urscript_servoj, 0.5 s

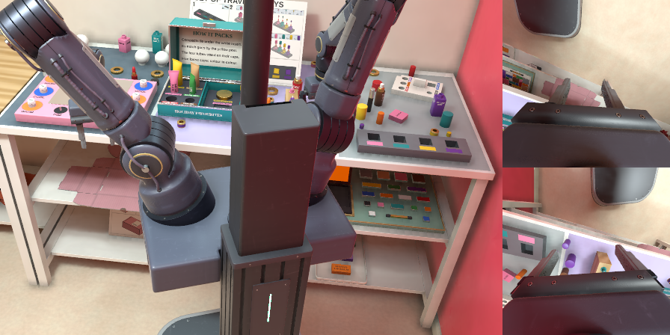R joints -6 6 -23 128 -25 43 1, 310 -309 928, 0 0 -100, 0 100 0, 110. L joints 77 13 67 128 -42 51 18, 310 312 927, 0 0 -100, 0 100 0, 60. Torso joints 512. Base. Camera -911 272 1749, 76 -24 -61, -26 -96 5
servoj([-0.1023, 0.1125, -0.4030, 2.2328, -0.4354, 0.7499, 0.0169]) # right
rq_move(0) # right
servoj([1.3401, 0.2283, 1.1611, 2.2340, -0.7396, 0.8889, 0.3085]) # left
rq_move(116) # left
set_torso([0.512])
set_base([0.000, 0.000, 0.0000])

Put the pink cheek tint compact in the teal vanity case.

servoj([-0.1010, 0.1120, -0.4035, 2.2332, -0.4346, 0.7488, 0.0145]) # right
servoj([1.3390, 0.2272, 1.1614, 2.2350, -0.7398, 0.8893, 0.3105]) # left
set_base([-0.049, -0.103, 0.3177])
